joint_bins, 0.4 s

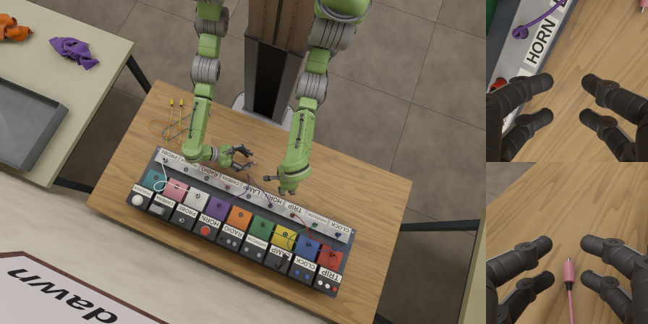R joints -12 -3 50 28 95 -113 18, 410 90 69, -35 79 -51, 91 41 0, 24, tips 18 -20 146, 18 20 146, -18 20 146, -18 -20 146. L joints 10 -29 88 47 51 -135 69, 463 264 167, 1 0 -100, -88 -47 0, 24, tips 18 20 147, 18 -20 146, -18 -20 146, -18 20 147. Torso joints 781. Base. Camera 701 196 1237, -23 -10 -97, -40 92 0

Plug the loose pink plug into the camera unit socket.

129 136 119 122 132 128 122 48 128 128 128 128 128 128 128 128 128 128 128 128 128 128 128 128 128 128 128 48 128 128 128 128 128 128 128 128 128 128 128 128 128 128 128 128
